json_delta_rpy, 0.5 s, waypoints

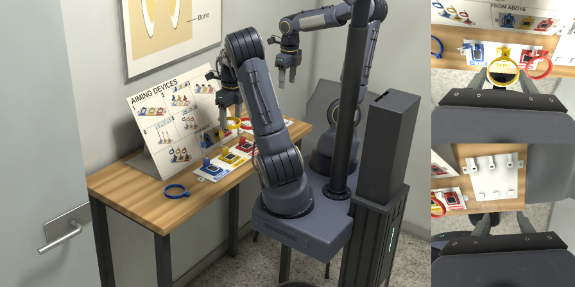R 375 -332 1057, 0 1 -100, -1 -100 -1, 60. L 389 -1 1023, 0 -1 -100, -1 -100 1, 71. Base. Camera -602 1306 1868, 55 -68 -50, -78 -63 0

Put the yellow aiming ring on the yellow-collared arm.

{"left": {"position": {"x": 0.0, "y": -0.4, "z": -9.2}, "grip": 0.55}, "base": {"forward": 0.2, "left": -0.1, "turn_left": 0.0}}
